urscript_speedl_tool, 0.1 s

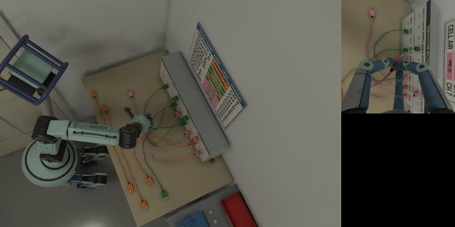R -14 1244 455, 30 71 64, 94 -35 -5, 12, tips 0 -19 145, 2 1 138, -16 13 146. Base. Camera 1478, 8 93 35, 100 -8 0

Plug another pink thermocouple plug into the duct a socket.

speedl(in_tool([-0.070, 0.139, 0.020, -0.41, -0.25, 0.52]), a=5)
rq_move(255)
set_thumb([0.000, 0.000, 0.000])
set_index([0.000, 0.000, 0.000])
set_middle([-0.009, -0.008, 0.000])
set_base([0.000, 0.000, 0.00])
